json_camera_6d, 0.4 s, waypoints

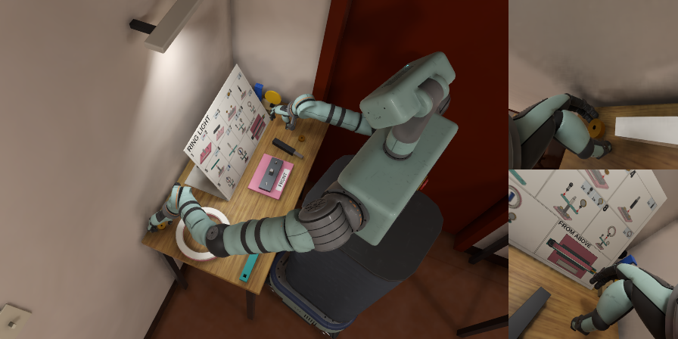R 104 -190 1600, -1 48 87, -74 -59 32, 59, tips 13 3 104, 20 75 105, 5 75 106. L -334 203 1436, -1 49 87, 92 -35 20, 41, tips 13 -13 104, 20 -66 105, 5 -66 105. Base. Camera 1364, 1 -49 -87
{"right": {"position": [0.104, -0.190, 1.600], "rotation": [-0.670, 0.646, -0.367, -0.743, -0.590, 0.316], "gripper": 0.059, "thumb": [0.013, 0.003, 0.104], "index": [0.020, 0.075, 0.105], "middle": [0.005, 0.075, 0.106]}, "left": {"position": [-0.334, 0.203, 1.436], "rotation": [-0.403, -0.800, 0.444, 0.915, -0.347, 0.205], "gripper": 0.041, "thumb": [0.013, -0.013, 0.104], "index": [0.020, -0.066, 0.105], "middle": [0.005, -0.066, 0.105]}, "base": [0.000, 0.000, 0.000]}

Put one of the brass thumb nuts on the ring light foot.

{"right": {"position": [0.104, -0.190, 1.600], "rotation": [-0.670, 0.646, -0.367, -0.743, -0.590, 0.317], "gripper": 0.060, "thumb": [0.013, 0.003, 0.104], "index": [0.020, 0.076, 0.105], "middle": [0.005, 0.076, 0.106]}, "left": {"position": [-0.334, 0.203, 1.436], "rotation": [-0.403, -0.800, 0.444, 0.915, -0.348, 0.205], "gripper": 0.031, "thumb": [0.013, -0.018, 0.104], "index": [0.020, -0.061, 0.105], "middle": [0.005, -0.062, 0.105]}, "base": [0.000, 0.000, 0.000]}
